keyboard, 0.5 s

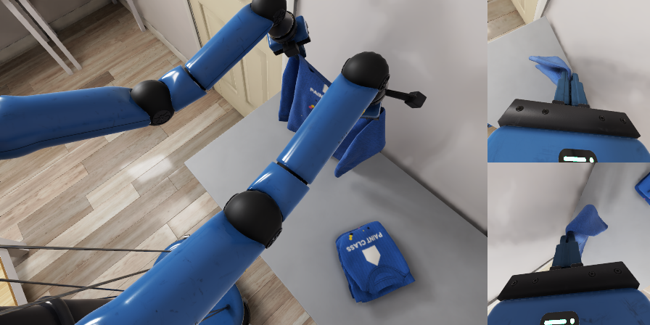R 263 582 420, 39 87 31, -20 41 -89, 3. L 104 581 619, 39 87 31, 91 -41 -1, 7. Base. Camera 985, -8 90 44, 100 9 0

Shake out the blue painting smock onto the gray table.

R> f1 x1 L> f1 x1
